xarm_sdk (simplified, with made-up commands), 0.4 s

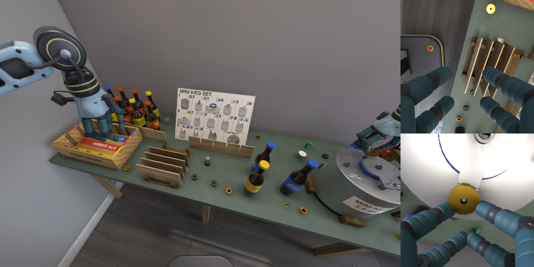R 482 -638 952, 1 0 -100, 5 100 0, 17, tips 17 -18 130, 19 15 129, -19 5 127, -19 -5 127. L 439 261 1072, 0 0 -100, 100 0 0, 30, tips 18 23 131, 19 -23 131, -19 -23 131, -19 23 131. Base. Head 0 45. Camera 137 -2 1370, 70 0 -71, 0 -100 0
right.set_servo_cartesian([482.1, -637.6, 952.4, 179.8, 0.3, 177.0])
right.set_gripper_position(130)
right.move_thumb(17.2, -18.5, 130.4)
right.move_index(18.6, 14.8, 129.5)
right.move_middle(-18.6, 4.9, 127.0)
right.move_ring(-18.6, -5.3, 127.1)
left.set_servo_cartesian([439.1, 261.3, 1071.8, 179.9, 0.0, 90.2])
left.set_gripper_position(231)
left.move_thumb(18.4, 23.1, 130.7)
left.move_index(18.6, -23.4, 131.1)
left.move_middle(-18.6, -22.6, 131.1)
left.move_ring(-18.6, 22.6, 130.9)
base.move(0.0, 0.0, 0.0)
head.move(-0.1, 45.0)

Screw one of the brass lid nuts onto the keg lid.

right.set_servo_cartesian([477.4, -646.0, 952.3, 179.9, -0.2, 152.1])
right.set_gripper_position(0)
right.move_thumb(18.6, 4.0, 120.6)
right.move_index(17.1, -14.5, 113.8)
right.move_middle(-18.6, -16.1, 113.0)
right.move_ring(-18.6, 16.5, 113.2)
left.set_servo_cartesian([438.7, 261.7, 1071.8, 179.9, 0.1, 90.2])
left.set_gripper_position(236)
left.move_thumb(18.4, 23.3, 130.8)
left.move_index(18.6, -23.5, 131.1)
left.move_middle(-18.6, -22.9, 131.2)
left.move_ring(-18.6, 23.5, 131.2)
base.move(0.1, 0.1, 0.0)
